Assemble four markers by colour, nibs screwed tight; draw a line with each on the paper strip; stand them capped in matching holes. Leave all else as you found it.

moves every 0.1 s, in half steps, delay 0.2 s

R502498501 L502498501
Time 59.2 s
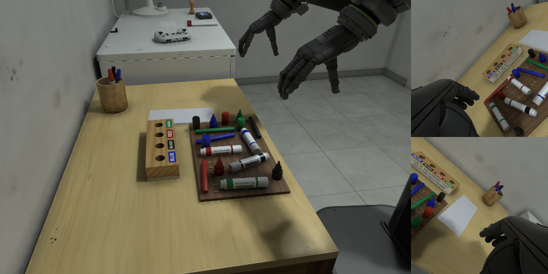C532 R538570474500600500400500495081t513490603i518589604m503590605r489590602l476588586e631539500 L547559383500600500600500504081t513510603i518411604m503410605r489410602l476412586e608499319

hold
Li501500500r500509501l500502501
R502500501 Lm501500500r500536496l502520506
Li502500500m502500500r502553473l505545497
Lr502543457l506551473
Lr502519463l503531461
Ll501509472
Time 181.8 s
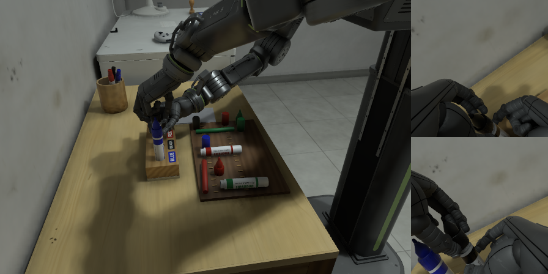C532 R471593403480533408402500521006t515526604i516553606m506537553r491536547l482535543e551572495 L471582401497599514597500523026t512480605i520442606m505441606r492466555l482466549e538509345

hold
L502498501500504500500t500495500i500505500m500505500
L501498503498508499500t500494500i500506500m500506500
L500498500498514499500i500507500m500506500
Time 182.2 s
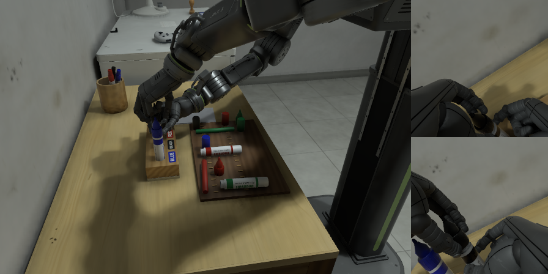C532 R471593403480533408402500521006t515526604i516553606m506537553r491536547l482535543e551572495 L471582401496599514597500526026t512480605i520442606m505441606r492466555l482467550e538509345

L500500500496526500500t500495500i500507500
L501500503491558500500t500498499i499502499m500502499
L501500503487592500500t501492498i499503498m500504498r500500499
L501498503484606501500t501487496i499505498m500506497r500500498l501500498e496452500
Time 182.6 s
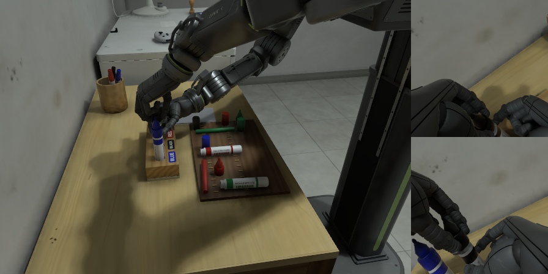C532 R471593403480533408402500521007t515526604i516553606m506537553r491536547l482535543e551572495 L471582401498599513599500515016t512476605i521448606m505447606r492466555l482467550e538508345

L501498503487604504500t501485495i499507498m500507497r500500497
L501496503487596507500
L499496502490588511500t500487496r500500498l501500498e498500504
L499496502490584511500r500500498
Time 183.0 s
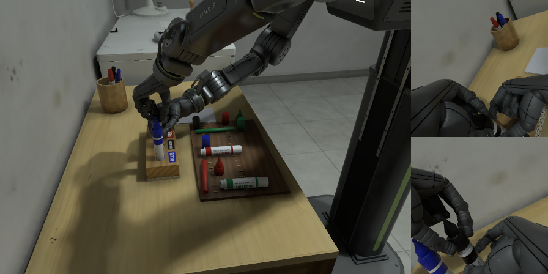C532 R471593403480533408402500521007t515526604i516553605m506537553r491536547l482535543e551572494 L471582401503600504593499464015t513475604i520448606m505447605r492466553l482467548e538502344

L502498501493586510500r500500498l500500498
L504498500492598512500
L506498501494616515500r500500498l500500498
L506498501497628519500
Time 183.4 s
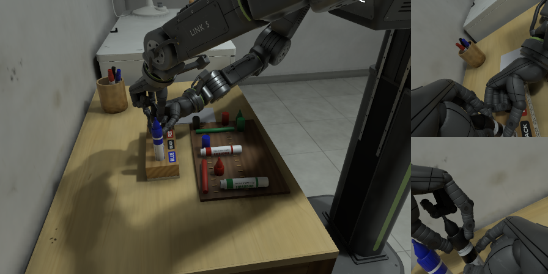C532 R471593403480533408402500521007t516526604i516553605m506537553r491536547l482535543e551571494 L471582401497600497559499419014t513475604i520448606m505447605r492467551l483467546e538504344

L506498501501634521500
L505498498503634520500r499499498l500499499e463538577
L505498498507630517500
L505496498507596513500e461504581
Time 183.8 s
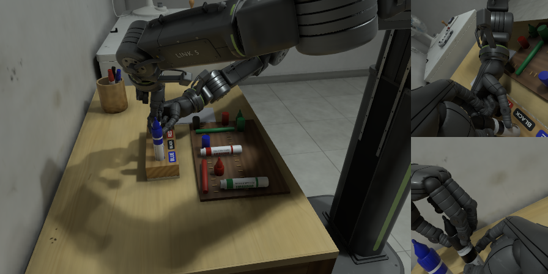C532 R471593403480533408402500521007t516526604i516553606m506537553r491536547l482535543e551571494 L470582401485599501491500400014t513475604i521448606m505447605r492467549l482467544e538517348

hold
hold
hold
hold
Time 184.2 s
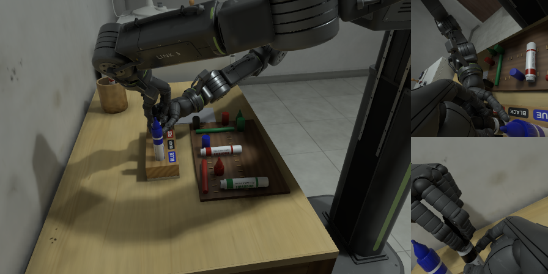C532 R471593403480533408402500521006t516526604i516553606m506537553r491536547l482535543e551572495 L471582401482597513444501417015t513475604i521448606m505447606r491466548l482466544e532520359

hold
L501498503498490499500t499493498i499504499m500504499r500499500
L503498504497472496500t500499500i500501500m500501500r500500499
L503498504495436493500t500501500i500499500m500499500r500501500
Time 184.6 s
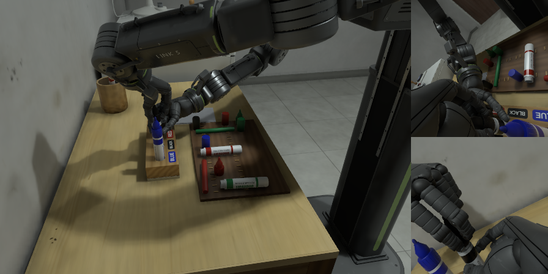C532 R471593403480533408402500521006t516526604i516553606m506537553r491536547l482535543e551572495 L471582401482598513443500418015t513475604i521448606m505447606r491466548l482466544e532519360

L501498503493404487500t500501500i500498500m500499499r500501500e533484431
L501496503497380483500t500502500i500498500m500498500
L501496503500372482500t500502500i500498500m500497500r500499500e530458437
L501498503505370482500t500504500i500496500m500496500
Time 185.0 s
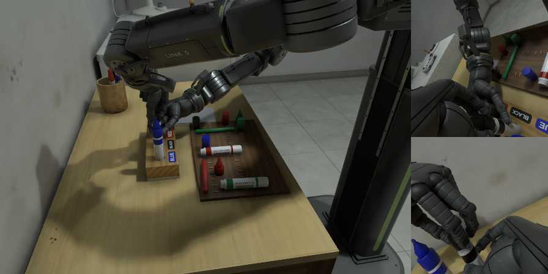C532 R471593403480533408402500521006t516526604i516553606m506537553r491536547l482535543e551572495 L470582401484599502479499402019t513477605i521446606m505445606r492466548l482466544e535518353

L501498503508372484500t500502500i500497500e506422476
L501498503512386486500
L503496504512402490500i499499500r500501503l500501502
L504496502512416490500l500501504e484424528
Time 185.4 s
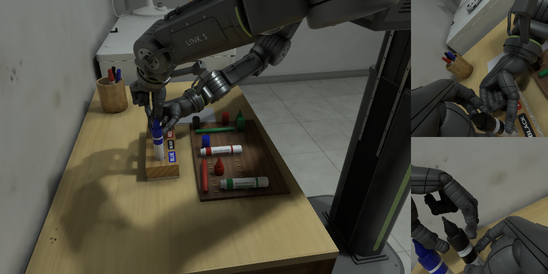C532 R471593403480533408402500521006t515526604i516553606m506537553r491536547l482535543e551572495 L470582401496600495551498414025t513480605i521442606m505441606r492466548l482466544e539509344

L504498502514412491500r500499504e498482504
L504500500515398492500r500499504
L501498498517382497500r500500503l500500501
Rt503518494 L496494495519372503500r500501503l500500501
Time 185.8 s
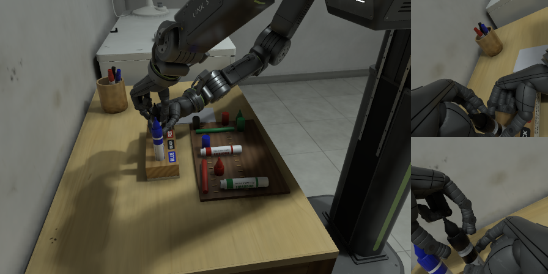C532 R471593403480533408402500521006t515526604i516553606m506537553r491536547l482535543e551572494 L471582401503600502587498451026t513480605i520441606m505441606r492466552l482467547e537497347

L497494496517386506500r500500502l500500501e495546511
L498496499511426505500r500500501l501500501
L500496500505464503500l501500501
Ll500500501
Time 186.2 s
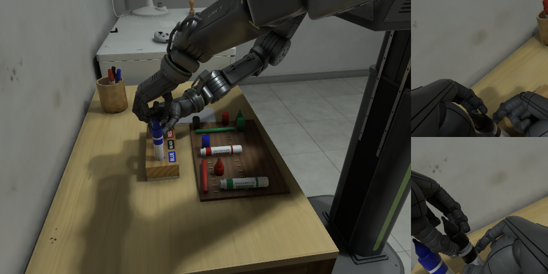C532 R471593402480533408402500521007t516526604i516553605m506537553r491536547l482535543e551572495 L471582401498599513599500517026t513480605i520441606m505441606r492466555l482467548e538507345

Ll500500501
Ll500500501
Lt500498500i500504499m500503499
L502500501498502499500t500495500i500507499m500506499
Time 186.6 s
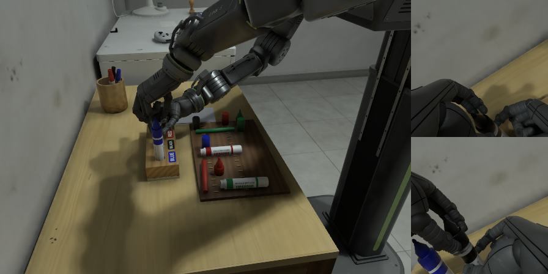C532 R471593403480533408402500521007t516526604i516553605m506537553r491536547l482535543e551572495 L471582401496599514597500526026t513480605i520441606m505441606r492466555l482467549e537507346

L502500501498506499500
L502498501498514499500t500495500i500505500m500505500
L502498501497524501500t500501500i500499500m500504500
L501498503491556500500t500498499i499500500m500501500
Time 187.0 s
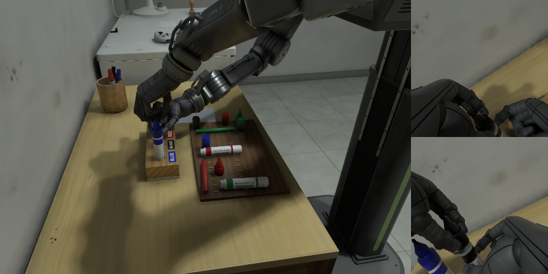C532 R471593403480533408402500521007t516526604i516553605m506537553r491536547l482535543e551572495 L471582401497599514597500524018t513477605i520447605m505446605r492466555l482467550e537507346

L503500504487588500500t500493498i499503499m500501499
Re498496499 L503500504484604501500t500487497i499505499m500503499r500500498l500500498e496454503
L501498503487600504500t500488497i500506498m500504498l501500498
L501498503488592505500t500487497i499507498m500506498r500500497
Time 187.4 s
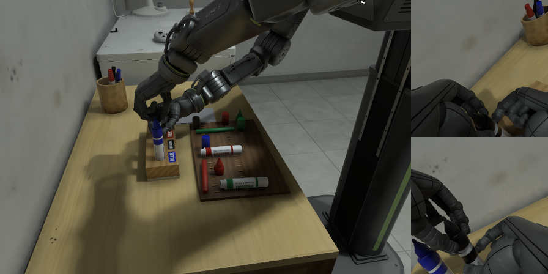C532 R471593403480533408402500521007t516526604i516553605m506537553r491536547l482535543e551572495 L471582401501600508599500489016t513476604i520447605m505447605r492466555l482467550e538505344

L499498502489584508500t500487496m500506497l501499498
L499496502490582511500r500500498
L502496501492580512500r500500498l500500498
L506498501493590510500
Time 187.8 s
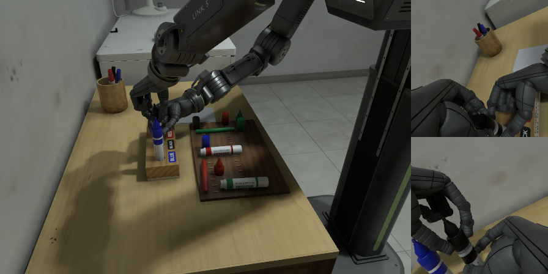C532 R471593403480533408402500521007t516526604i516553605m506537553r491536547l482535543e551572495 L471582401501600500580499439015t513475604i520447605m505448605r492466552l483467547e537497347

L506498501494608512500r500500498l500500498
L506500501496624516500
L506500501499632520500r500500498l500499498e483566545
L507500499503634520500
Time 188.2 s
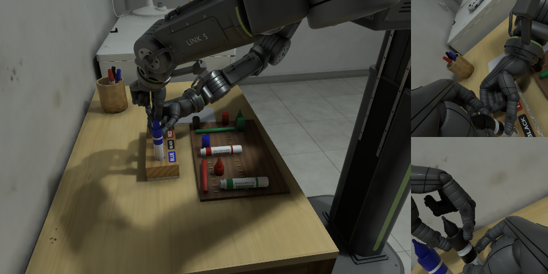C532 R471593403480533408402500521007t517526604i516553605m506537553r491536547l482535543e551571495 L470582401493600496536499407015t513475604i520447605m505448605r492466550l482467545e539509344

L507500499506634519500
L507498499506612514500i499507498r500499499l500499499
L507498499504570509500
L506498501
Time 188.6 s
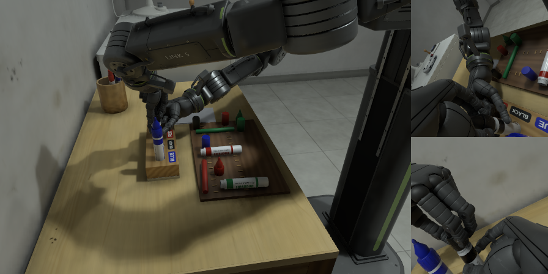C532 R471593402480533408402500522007t517526604i516553605m506537553r491536547l482535543e551572495 L470582401482598507461500408015t513474604i520447605m505447605r492466548l482466543e535519353

hold
Lt500488496r499499499
hold
hold
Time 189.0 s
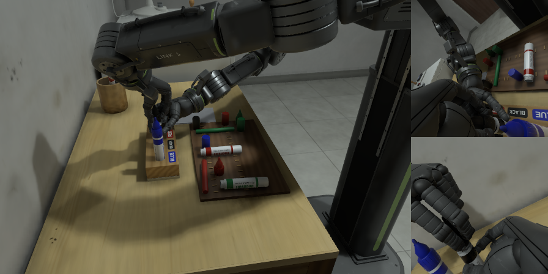C532 R471593403480533408402500521007t517526604i516553605m506537553r491536547l482535543e551572495 L471582401482597513443500418015t513474604i520447605m505447605r492465548l482465543e532520360

hold
hold
L503498499
hold
Rt501518494
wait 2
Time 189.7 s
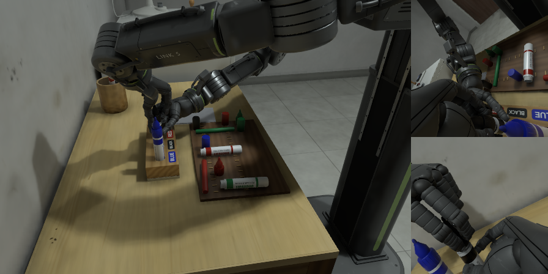C532 R471593403480533408402500521007t517526604i516553605m506537553r491536547l482535543e551572495 L471582401482598512443500418015t513475604i520447605m505447605r491465547l482465543e532520360

L504498500498488499500t500494498i499504499m500503499
L504498502497472496500t500501500i500501500m500501500e506492479
L503498504496436491500i500499500m500499500
L501498503496404487500t500501500i500498500m500498500
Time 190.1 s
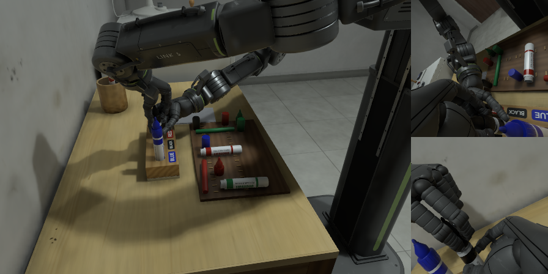C532 R471593403480533408402500521007t516526605i516553605m506537553r491536547l482535543e551572495 L471582401482598511446500416016t513475604i520447605m505447605r491465547l482465543e532520360

L501498503497380483500t500501500i500497500m500498500e536474426
L501496503500370482500t500502500i500497500m500497500
L500496504505370482500t500503500i500497500
L500496504508372484500e507424474
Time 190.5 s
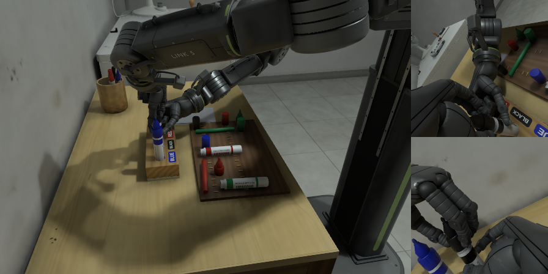C532 R471593403480533408402500521007t516526605i516553605m506537553r491536547l482535543e551571495 L471583400486599501488499401020t513477604i520444605m506445605r491465547l482465543e536518350

L500496504511386488500r500500501l500500501
L502496501512400490500m500499500r500500503l500501503
L504496502513414493500r500501503e489434517
L504498500514408491500r500501506l501502504e502494496
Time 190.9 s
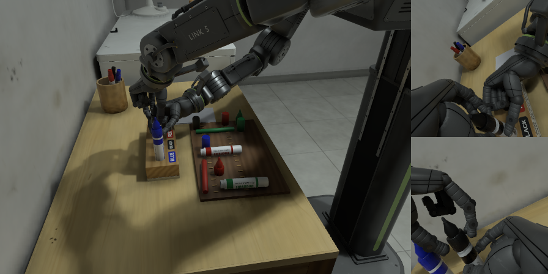C532 R471593403480533408402500521007t516526605i516553605m506537553r491536547l482535543e551572495 L471583401498600497564499423025t513480604i520442605m506443605r491465548l482465543e538506344

L504498500517392493500r500501504l500500503
L499498497517376497500r500500504
L496494495519368503500l500500501e501560503
L496494498515392506500l500500501
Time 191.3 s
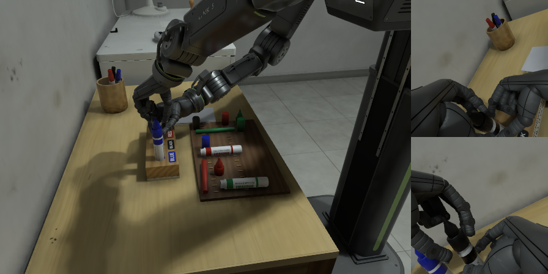C532 R471593403480533408402500521007t516526605i516553605m506537553r491536547l482535543e551572495 L472583401504600505595498469025t513480604i520441605m506442605r491466553l482467548e538501344

L498496499511434505500r500500501
L502498501
Ll501500501
L503498499500498500500
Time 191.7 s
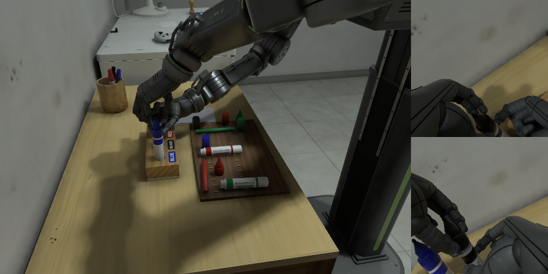C532 R471593403480533408402500521007t516526605i516553605m506537553r491536547l482535543e551571495 L471582401496599514597500524025t513480604i520441605m506442605r491466555l481466549e538509345

hold
Lt500497500i500504500m500504500l500501501
L502498501498502499500t500495500i500505500m500505500
L502500501498508499500i500505500m500505500
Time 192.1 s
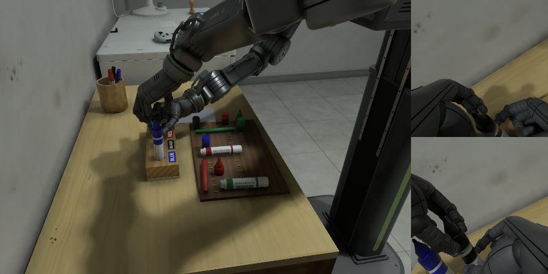C532 R471593403480533408402500521007t516526605i516553605m506537553r491536547l482535543e551572495 L471582400496599514597500526025t513480604i520442605m506442605r491466556l482466550e538509345

L501500503498514499500t500501500i500505500m500505500
L501500503496528500500i500502500m500505500
L501498503491562500500i499500500m500506500e505476491
L503498504487594500500t500495499i499502499m500501499
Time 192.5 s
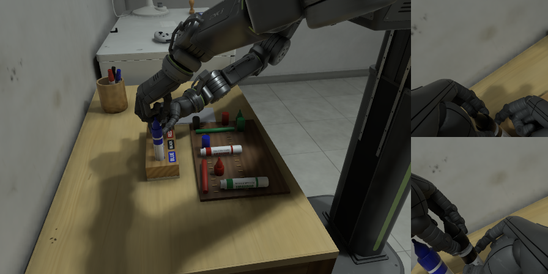C532 R471593403480533408402500521007t516526605i516553605m506537553r491536547l482535543e551572495 L471582401497599513598500521018t513478605i520447606m506448606r491466556l482467550e538509345

L503498504484606501500t500489498i499505499m500502499r500500498l501500498
Re497500496 L503498504487602504500t500485496i499508498m499503497e487446516
L501498503487594507500m499505497r500500497l501500498e488462519
L498496504490590511500m500506497l501500498e500510500
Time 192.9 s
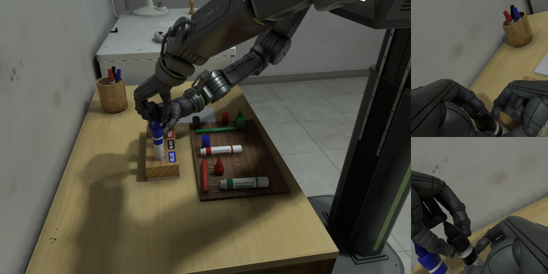C532 R471593403480533408402500521007t515525605i516552605m506537553r491536547l482535543e551571494 L471583401503600505595499470016t513477604i520447606m506450605r491466555l482467549e539504343

L501496503490586511500t502488497i499509497r500500498
Rt503520493 L504496502492590512500m500505498r500500498l500500498
L506498501494604512500r500500498l500500498
L506498501494620515500
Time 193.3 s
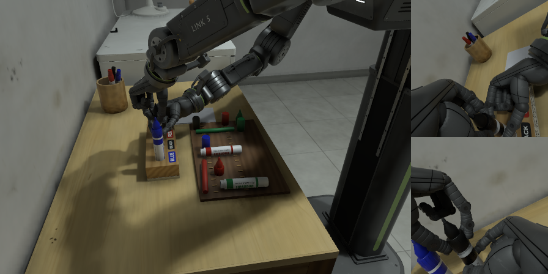C532 R471593403480533408402500521007t516525605i516552605m506537553r491536547l482535543e551572495 L471583401499600499572500431014t513476604i520447606m505450604r492466552l483467547e538503344

L506498501497630519500r500500498l500500498
L506498501501634521500e470548563
L507500499505634521500
L505500498506624519500r500499498l500499499e457514593
